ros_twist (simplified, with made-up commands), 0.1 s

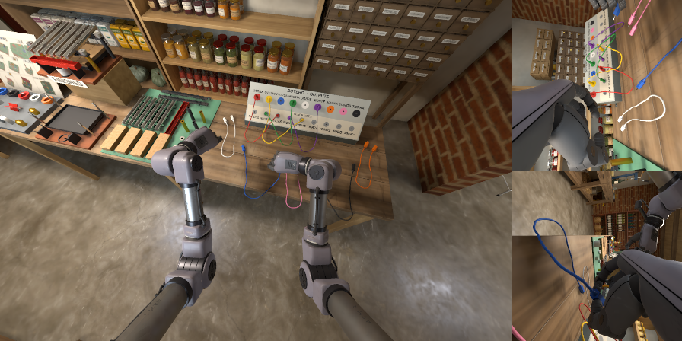R 583 -88 922, 71 21 -67, -16 98 13, 2, tips 15 34 108, 22 57 110, 5 45 63, -12 43 55, -28 41 50. L 635 189 994, 70 24 -67, -44 88 -14, 12, tips 15 -27 109, 23 -65 110, 5 -44 74, -11 -40 66, -27 -38 60. Base. Head 0 63. Camera 223 0 1538, 45 0 -89, 0 -100 0

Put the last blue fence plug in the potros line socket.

right_twist: {linear: {x: 0.000, y: 0.000, z: 0.000}, angular: {x: 0.00, y: 0.00, z: 0.00}}
right_gripper: {position: 0.000}
right_thumb: {thumb_x: 0.000, thumb_y: 0.000, thumb_z: 0.000}
right_index: {index_x: 0.000, index_y: 0.000, index_z: 0.000}
right_middle: {middle_x: 0.000, middle_y: 0.000, middle_z: 0.000}
right_ring: {ring_x: 0.000, ring_y: 0.000, ring_z: 0.000}
right_little: {little_x: 0.000, little_y: 0.000, little_z: 0.000}
left_twist: {linear: {x: 0.000, y: 0.000, z: 0.000}, angular: {x: 0.00, y: 0.00, z: 0.00}}
left_gripper: {position: 0.012}
left_thumb: {thumb_x: 0.000, thumb_y: 0.000, thumb_z: 0.000}
left_index: {index_x: 0.000, index_y: 0.000, index_z: 0.000}
left_middle: {middle_x: 0.000, middle_y: 0.000, middle_z: 0.000}
left_ring: {ring_x: 0.000, ring_y: 0.000, ring_z: 0.000}
left_little: {little_x: 0.000, little_y: 0.000, little_z: 0.000}
cmd_vel: {linear: {x: -0.030, y: -0.266}, angular: {z: 0.44}}
head: {pan: 0.00, tilt: 0.00}
